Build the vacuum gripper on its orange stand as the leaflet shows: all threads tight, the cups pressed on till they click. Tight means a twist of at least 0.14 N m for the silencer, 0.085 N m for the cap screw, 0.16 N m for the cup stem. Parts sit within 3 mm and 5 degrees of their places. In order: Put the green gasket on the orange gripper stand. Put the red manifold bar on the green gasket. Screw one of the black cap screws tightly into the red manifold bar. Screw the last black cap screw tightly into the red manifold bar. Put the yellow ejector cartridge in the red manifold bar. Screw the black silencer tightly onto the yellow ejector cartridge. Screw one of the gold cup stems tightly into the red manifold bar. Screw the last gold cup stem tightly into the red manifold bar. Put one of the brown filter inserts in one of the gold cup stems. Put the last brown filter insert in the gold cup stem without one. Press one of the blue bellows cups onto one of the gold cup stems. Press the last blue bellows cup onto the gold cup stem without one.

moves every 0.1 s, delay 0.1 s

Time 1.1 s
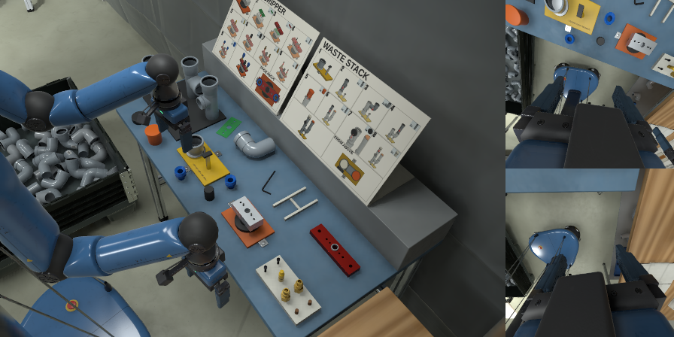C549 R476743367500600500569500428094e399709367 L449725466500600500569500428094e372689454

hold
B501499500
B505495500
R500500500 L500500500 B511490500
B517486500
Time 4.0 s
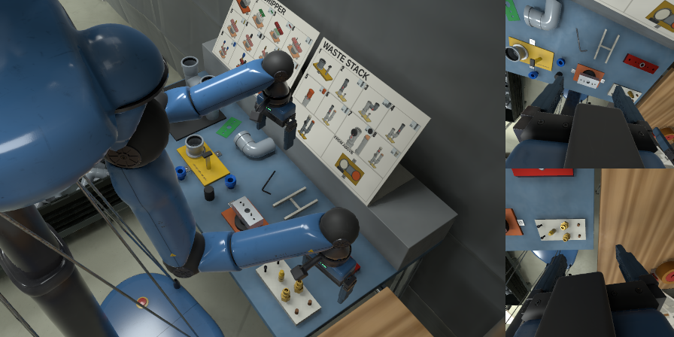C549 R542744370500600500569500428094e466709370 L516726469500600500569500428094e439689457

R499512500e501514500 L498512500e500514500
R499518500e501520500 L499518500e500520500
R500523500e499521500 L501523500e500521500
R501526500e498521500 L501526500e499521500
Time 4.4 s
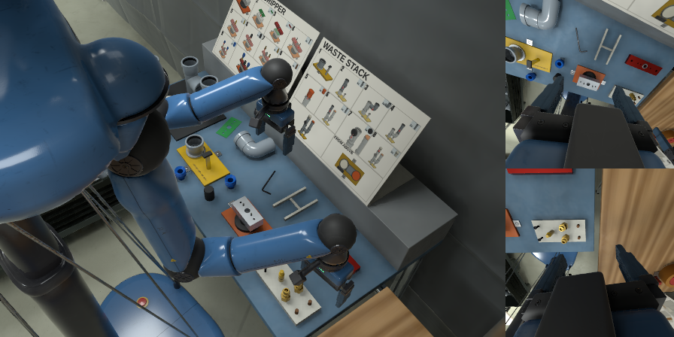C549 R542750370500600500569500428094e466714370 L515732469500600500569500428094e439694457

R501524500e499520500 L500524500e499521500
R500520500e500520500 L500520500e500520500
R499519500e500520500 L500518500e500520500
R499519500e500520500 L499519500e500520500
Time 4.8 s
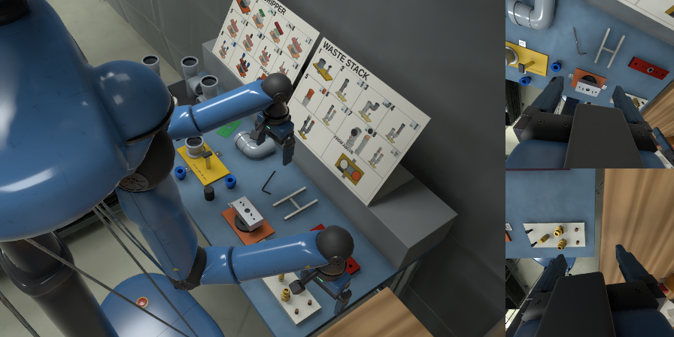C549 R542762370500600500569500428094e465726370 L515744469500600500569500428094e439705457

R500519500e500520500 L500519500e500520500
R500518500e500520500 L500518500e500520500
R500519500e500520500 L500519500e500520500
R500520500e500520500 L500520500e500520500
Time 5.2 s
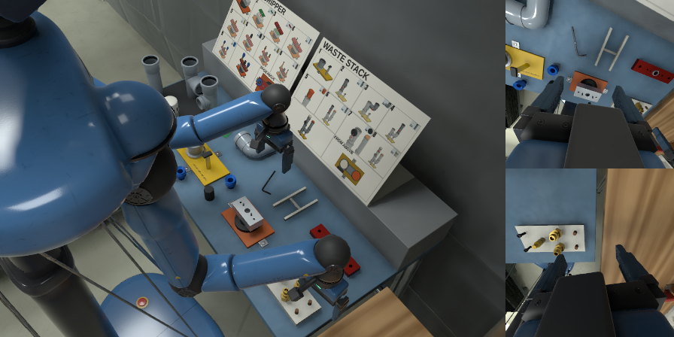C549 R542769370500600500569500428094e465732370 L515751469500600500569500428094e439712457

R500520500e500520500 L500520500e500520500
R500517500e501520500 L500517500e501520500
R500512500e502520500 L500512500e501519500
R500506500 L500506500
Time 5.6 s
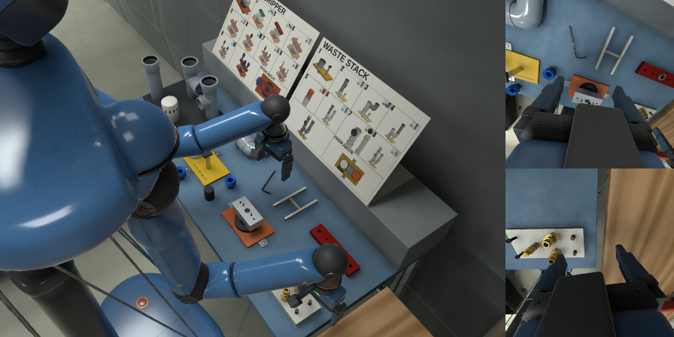C549 R542777370500600500569500428094e466741370 L515760469500600500569500428094e439721457

hold
hold
hold
hold
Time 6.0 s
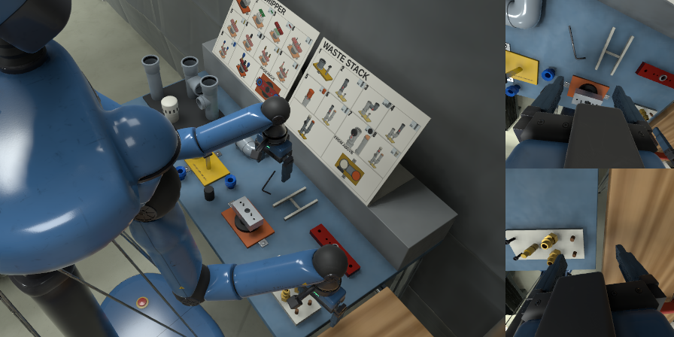C549 R542778370500600500569500428094e466744370 L515760469500600500569500428094e439723457

L497495506
L493491514500499500466
L488495526
L484503537500498500500
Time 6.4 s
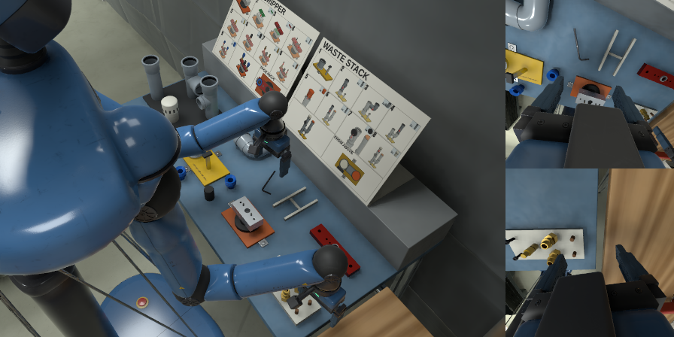C549 R542778370500600500569500428094e466744370 L512758475500600500570500428094e438724460

L480507544500497500500
L478507548500497500500
L478504549500496500500
L479501549500495500500
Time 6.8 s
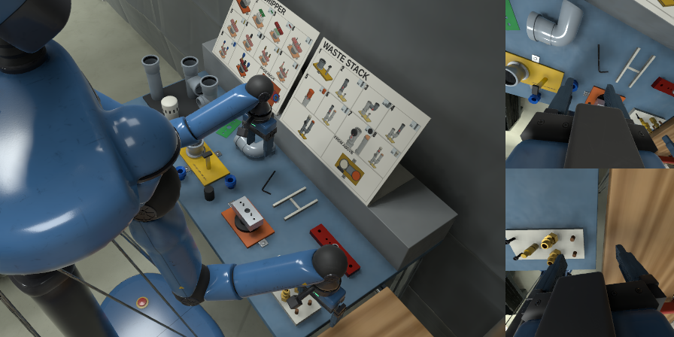C549 R542778370500600500569500428094e466744370 L504761493500600500573499431060e433726466

L479500548501495501500
L478499548501494501500
L478497548500494500500
L478494549500495500500
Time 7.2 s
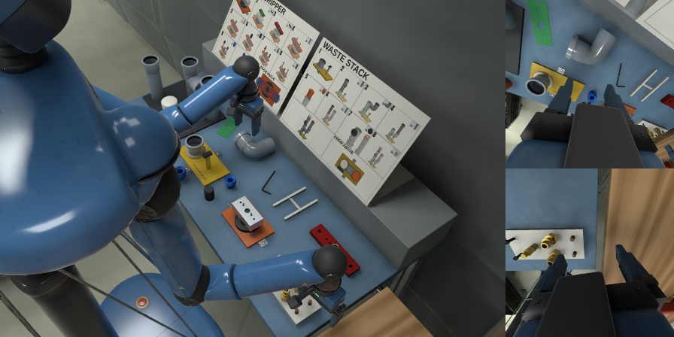C549 R542778370500600500569500428094e466744370 L493760517500600499579500439060e429726477

L479491549501495500500
L479489548501496500500
L479488547500497500500
L480492545500497500500
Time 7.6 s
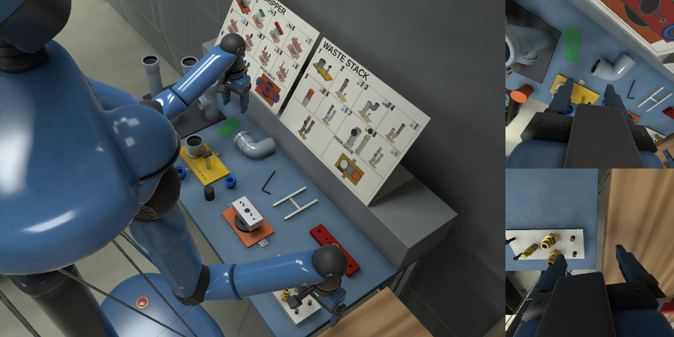C549 R542778370500600500569500428094e466744370 L485756536500600500582500443060e427723485

L484510536
L488530526501499500500
L494541514
L498543504
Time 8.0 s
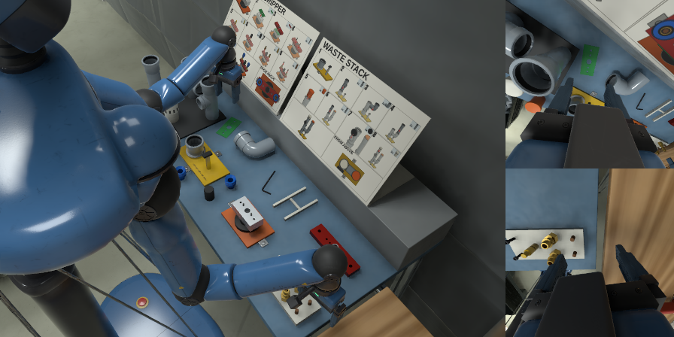C549 R542778370500600500569500428094e466744370 L478764550500600500584500445060e425720493

L500544500
L501545499
L500544499
L500540499
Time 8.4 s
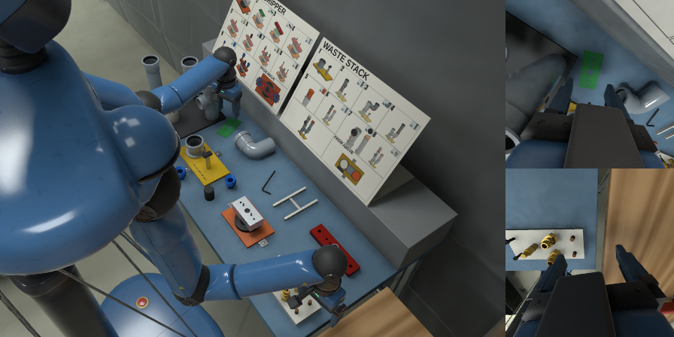C549 R542778370500600500569500428094e466744370 L478783551500600500584500445060e423721493

L500530499
L501518499
L501508500
L500502500
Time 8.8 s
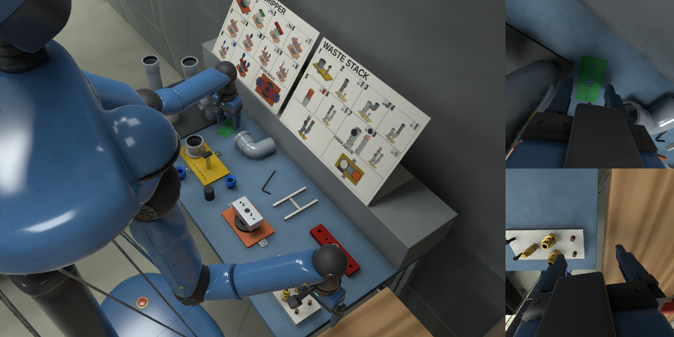C549 R542778370500600500569500428094e466744370 L478795550500600500584500445060e424720493

hold
hold
hold
L500504500
L500507500
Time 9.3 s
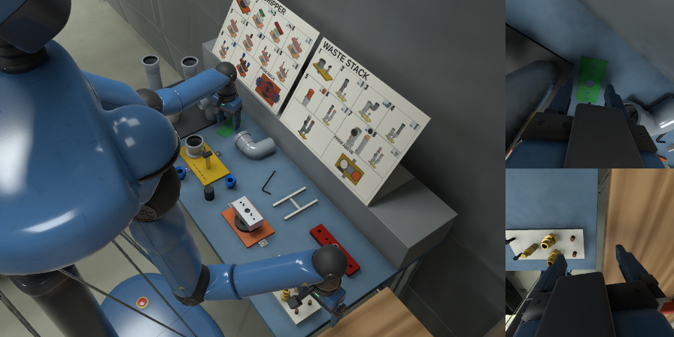C549 R542778370500600500569500428094e466744370 L478795550500600500584500445060e424720493

L500508500
L500508500
hold
hold
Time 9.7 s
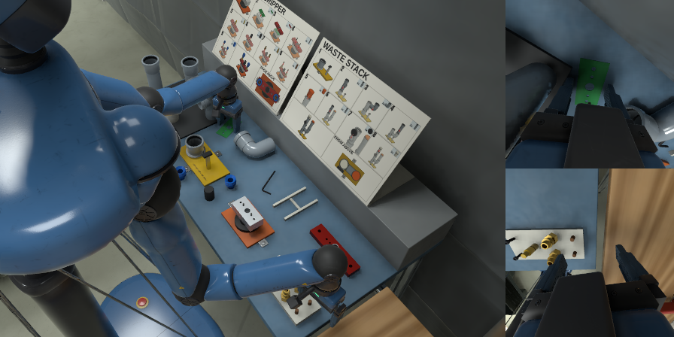C549 R542778370500600500569500428094e466744370 L478799551500600500584500445060e425719494

hold
L500501500500500500482
hold
hold
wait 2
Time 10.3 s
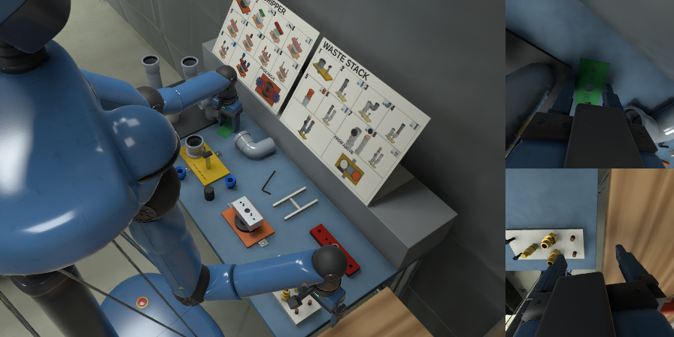C549 R542778370500600500569500428094e466744370 L478799551500600500584500445048e425718494

hold
hold
L500501500500500500493
hold
L500501500500500500504
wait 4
L500493500
L500482500
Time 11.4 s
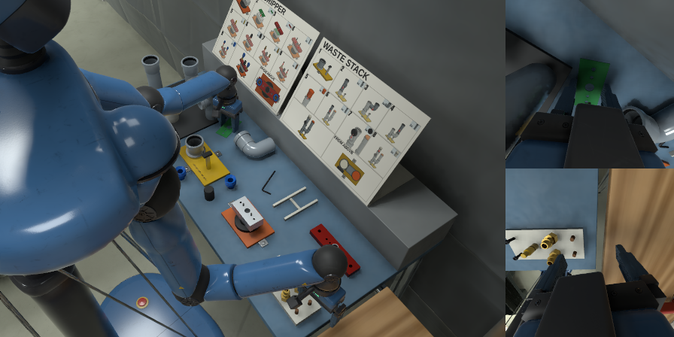C549 R542778370500600500569500428094e466744370 L478798551500600500584500445047e425719494

L500466499500499500500
L500456495
L502454485499497500500
L504459473499494501500
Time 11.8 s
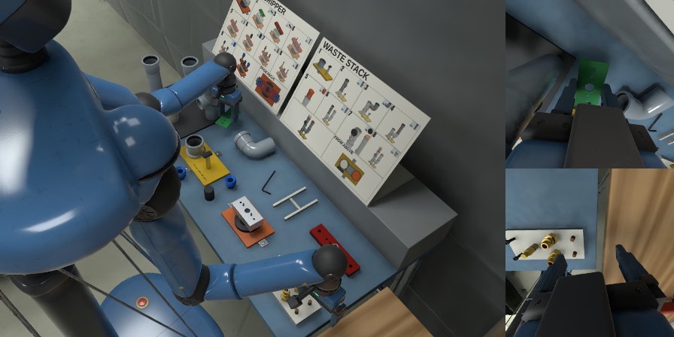C549 R542778370500600500569500428094e466744370 L479780548501600500585499448047e423723490

L507473460500491501500
L508487451500487501500
L508496446499484500500
L509499445499482500500
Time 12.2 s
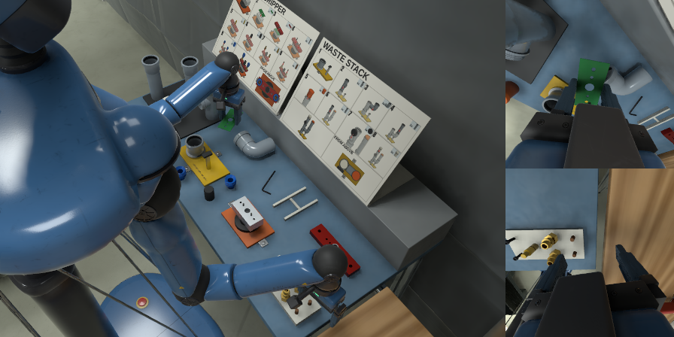C549 R542778370500600500569500428094e466744370 L482773528500600501593500464047e421730479

L509500445499480500500
L509500445499480500500
L509500445500480500500
L509500445500480500500
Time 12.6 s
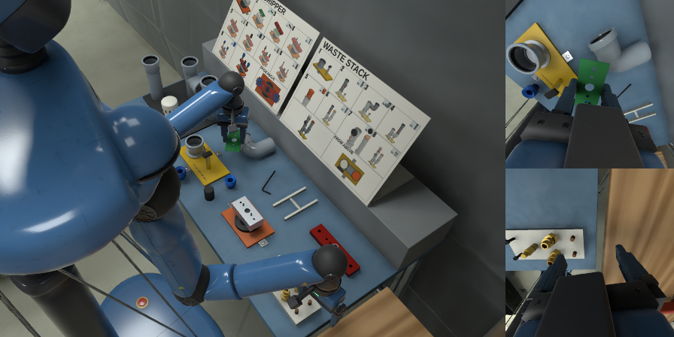C549 R542778370500600500569500428094e466744370 L486773504500600501600500494047e418735467

L509500446499480500500
L509500446499480500500
L509501446499480500500
L509500446499480500500
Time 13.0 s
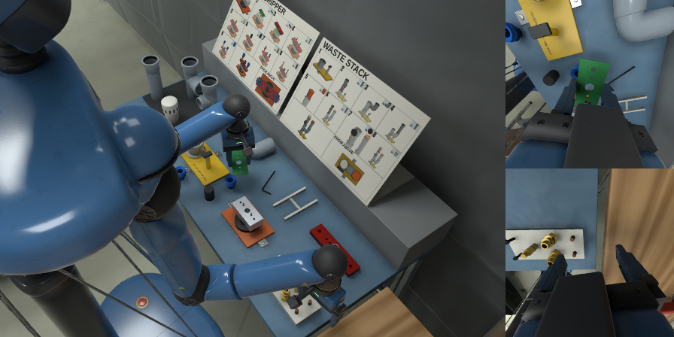C549 R542778370500600500569500428094e466744370 L490773483500600501598500521047e417736460

L509500446500481500500
L509500446500482500500
L508501450499485500500
L507503455499488500500
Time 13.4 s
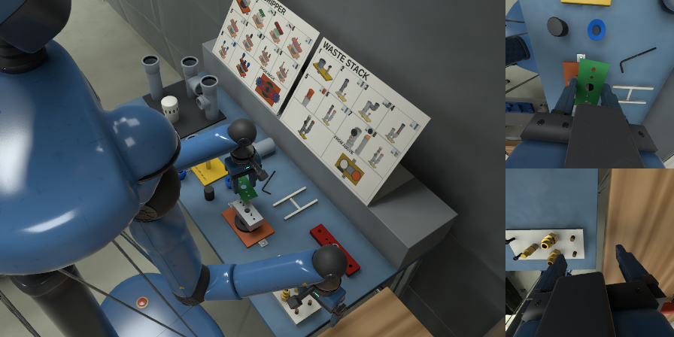C549 R542778370500600500569500428094e466744370 L495773457500600500587500549047e418737451

L505507467500492500500
L503510480500496499500
L502507491499498499500
hold
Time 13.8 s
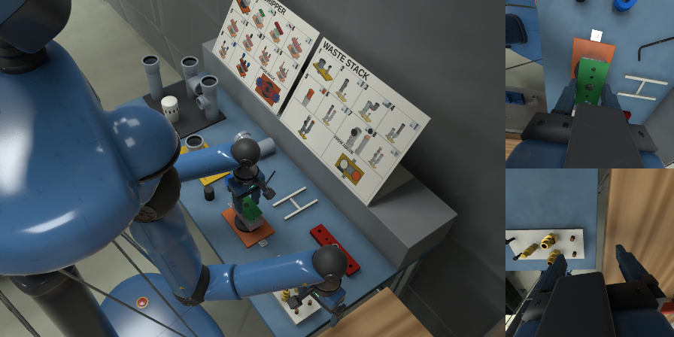C549 R542778370500600500569500428094e466744370 L496776446500600500583500556047e419737447

hold
hold
hold
L500502500
L501505500
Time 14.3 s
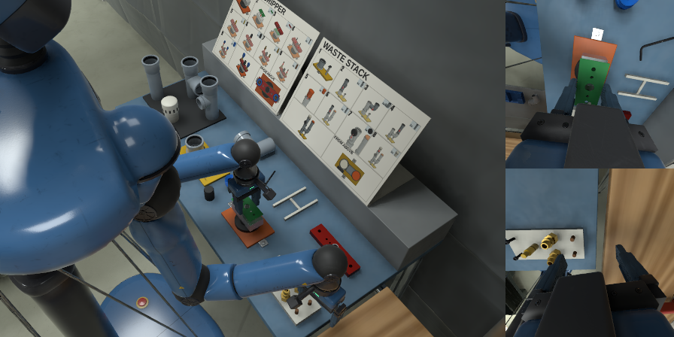C549 R542778370500600500569500428094e466744370 L497776446500600500583500556047e419737448

L501507500
L500507500
L500507499
L500507500
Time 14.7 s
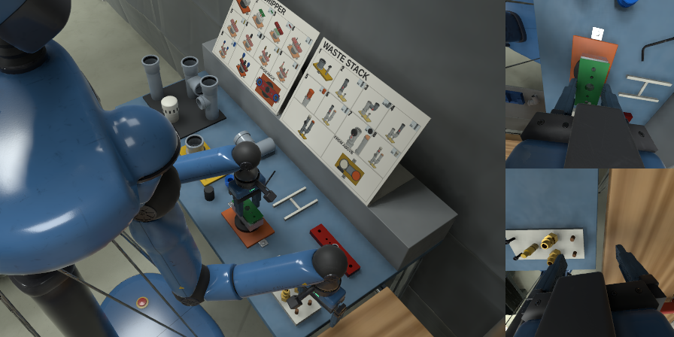C549 R542778370500600500569500428094e466744370 L497779446500600500583500556047e418737447

L500504500
hold
hold
L500500500500501500514
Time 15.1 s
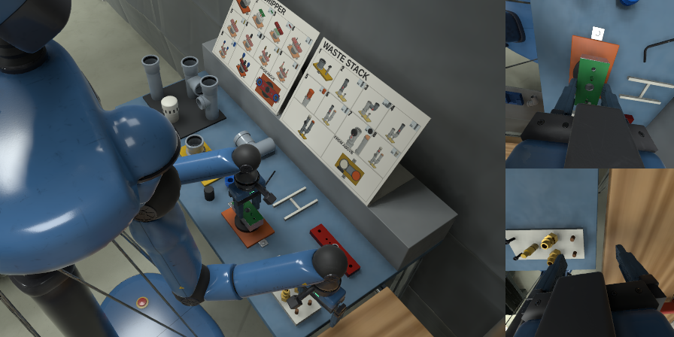C549 R542778370500600500569500428094e466744370 L497781446500600500583500556047e418737447

L500500500500501500509
L500500500500500500500
hold
hold
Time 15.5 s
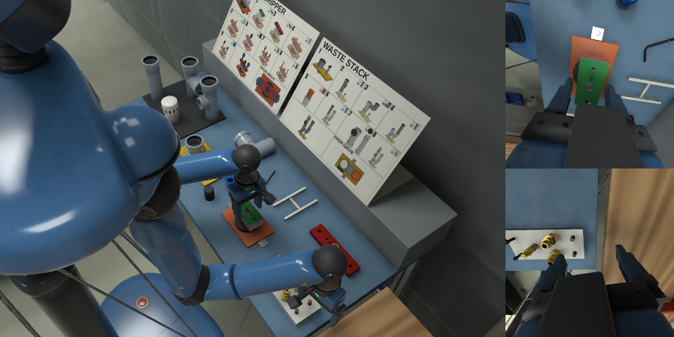C549 R542778370500600500569500428094e466744370 L497781446500600500583500556061e418737447

hold
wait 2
L500495500
L500490500
L500488500
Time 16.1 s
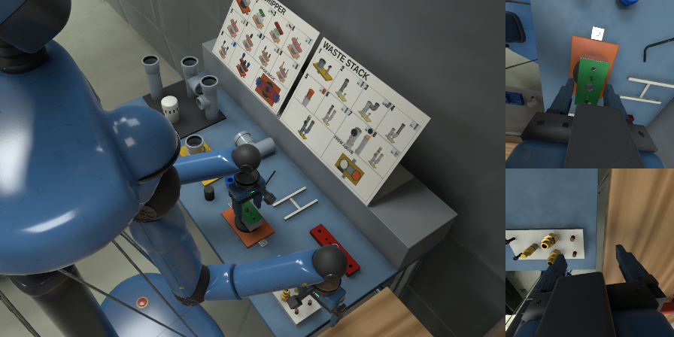C549 R542778370500600500569500428094e466744370 L497780446500600500583500556056e418737447

L500489500
L500493500
hold
hold
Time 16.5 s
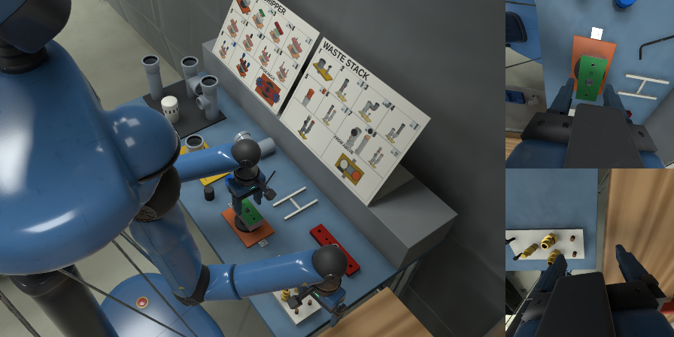C549 R542778370500600500569500428094e466744370 L497776446500600500583500556056e419736447

hold
R500498500 L499498500
R500493500e500494500 L499493500e500494500
R500485500e500485500 L500486500e500485500
R500479500e500479500 L500479500e501479500
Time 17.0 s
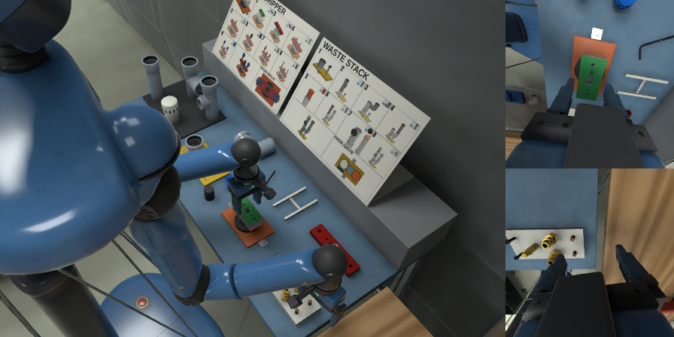C549 R542776370500600500569500428094e466741370 L497774446500600500583500556056e419733447

R499475500e501479500 L500474500e501478500
R499475500e501480500 L500475500e501479500
R500477500e501480500 L500477500e501480500
R500479500e501480500 L500479500e500480500
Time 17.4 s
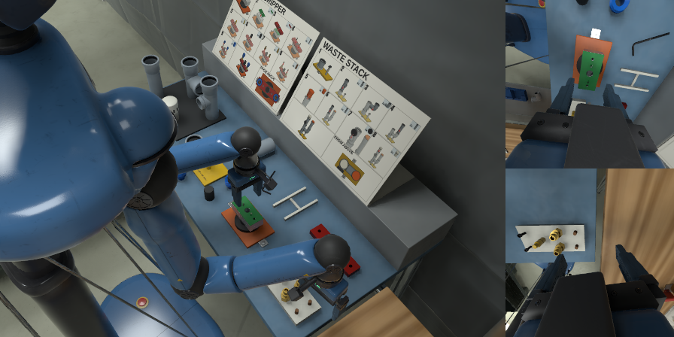C549 R542766370500600500569500428094e466734370 L497764446500600500583500556056e420726447

R500480500e500480500 L500480500e500480500
R500481500e500480500 L500482500e500480500
R500481500e500480500 L500482500e500480500
R500480500e500480500 L499480500e500480500
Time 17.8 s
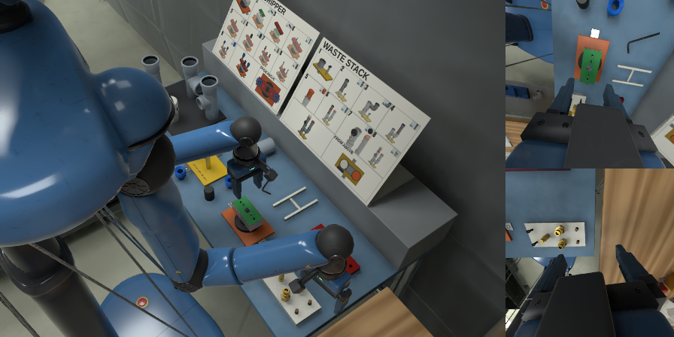C549 R542756370500600500569500428094e467723370 L497754446500600500583500556056e420715448

R500480500e500480500 L499480500e500480500
R500483500e499480500 L500483500e499480500
R500490500e498484500 L500490500e499484500
hold
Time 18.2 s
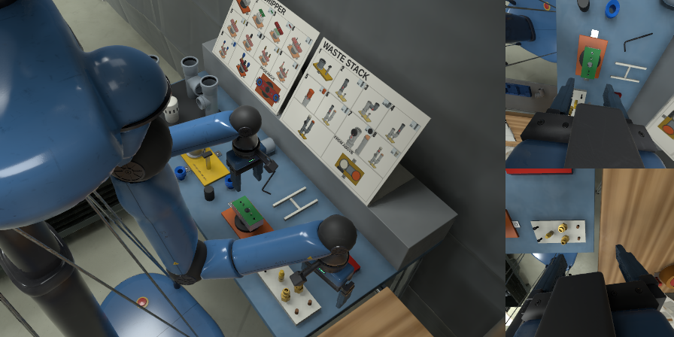C549 R542749370500600500569500428094e466716370 L497747446500600500583500556056e419709447

hold
L500499500
hold
hold
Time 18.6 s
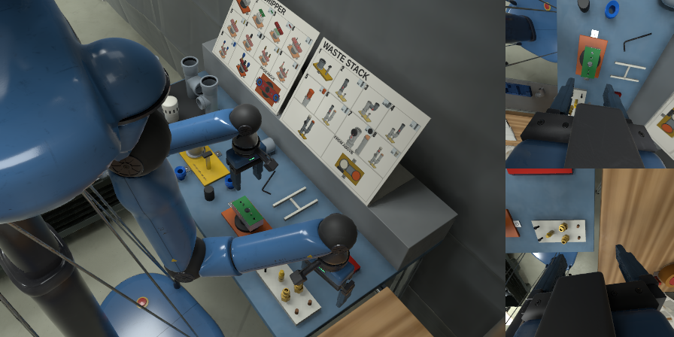C549 R542749370500600500569500428094e466714370 L497746446500600500583500556056e419707447

R501499504500497500500 L494499503500503500500
R503500509500492500464 L486499507500508500500
R505503517500485500500 L475500514500515500500
R508508525500480500500 L465500521500522500500
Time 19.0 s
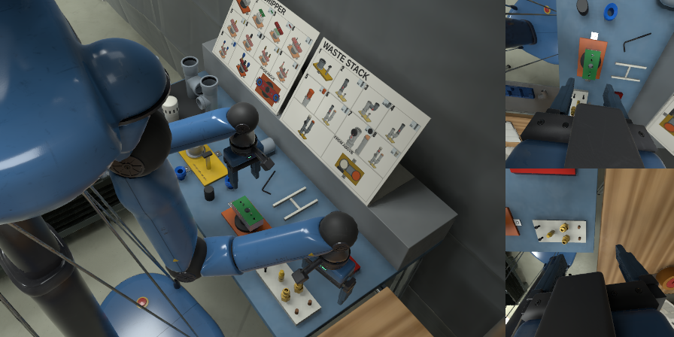C549 R543749372500600500573500432094e467714370 L494746448500600500586500551056e417708448

R511517534500475500500 L458502525500527500500
R513525539500471500500 L455504527500530500500
R514531540500470500500 L454505528500531501500
R515534540501470499500 L453506527501531501500
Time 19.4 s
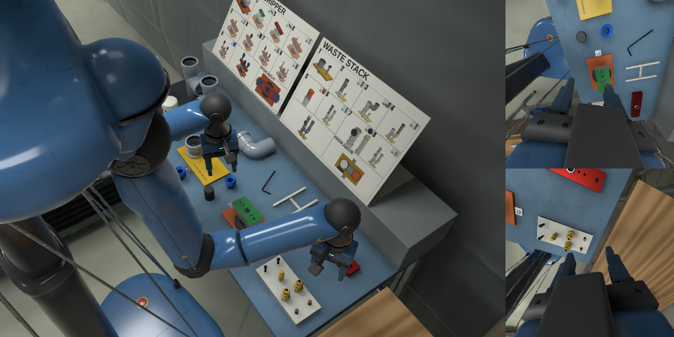C549 R548758388500600499595500469058e472713374 L474747460501600500600499508056e396714450

R515535540501470499500 L454505527501531500500
R514535540501470500500 L454503527500531500500
R514535541501470500500 L456501525500528501500
R514535540501470499500 L461501522501524501500
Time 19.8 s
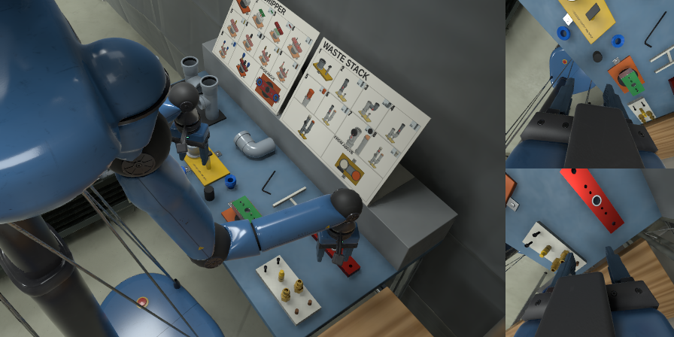C549 R554772404499600500600501508058e478712378 L456749470501600499594499467056e383715448

R513533535501473499500 L472504517501518501500
R511528529500476499500 L483507511501511501500
R508520520500483499500 L493506505501505501500
R505512512501490500500 L498502501
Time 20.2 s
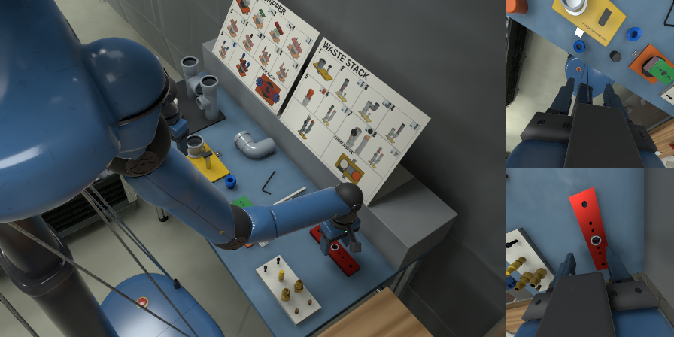C549 R559786419500600499588501548058e489707386 L443751477500600500582500442056e374715444

R502505505501495500500 L500500500500500500500
hold
R500500500
hold
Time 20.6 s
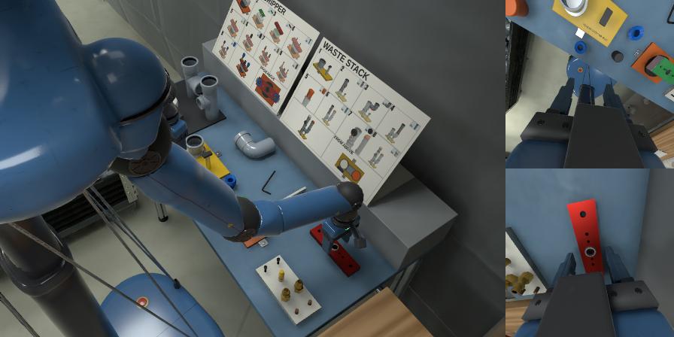C549 R560789422500600500582500557058e492705388 L443751477500600500581500441056e373714444

hold
hold
R500503500
R500507500500501500500
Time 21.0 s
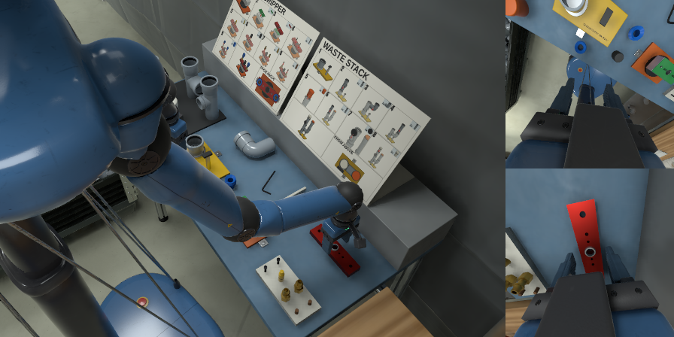C549 R560789423500600500583500556058e492705388 L443751478500600500581500441056e373714444

R500513500
R500516500
R500514500
R501509500
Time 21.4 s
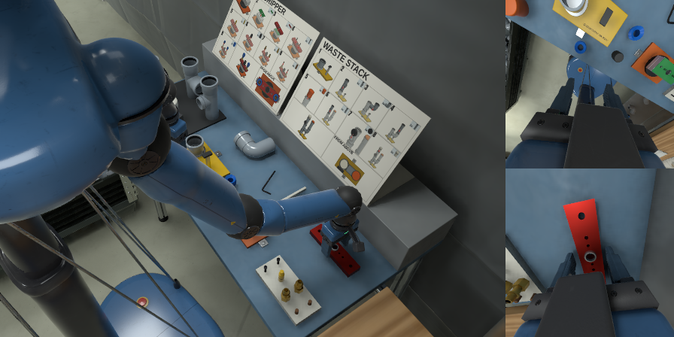C549 R560795422500600500583500556058e495704390 L443751477500600500581500441056e373714444

R500505500
hold
hold
R499499499500500500476
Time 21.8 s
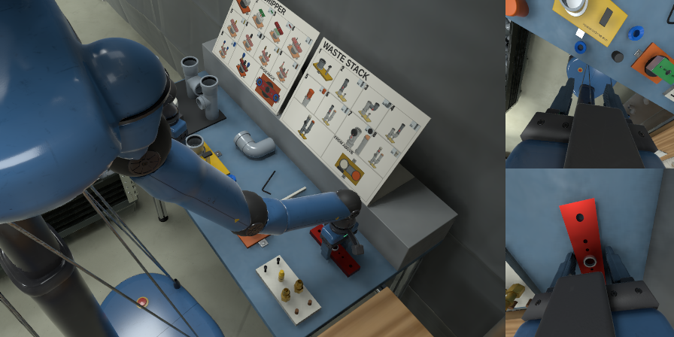C549 R561798423500600500583500556058e497703390 L443751478500600500581500441056e373714444

hold
R500500500
hold
hold
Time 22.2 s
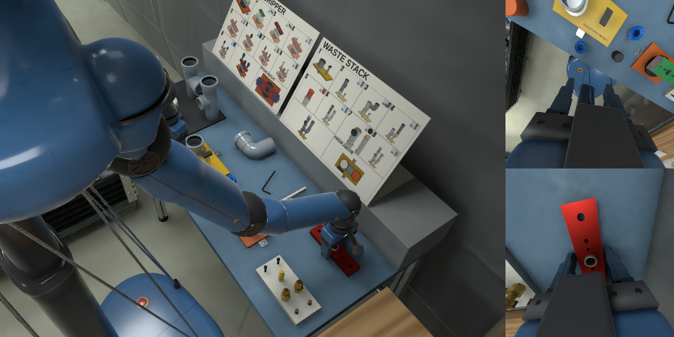C549 R560797422500600500583500556047e496703390 L443751477500600500581500441056e373714444

hold
hold
hold
R500495500
R498488501
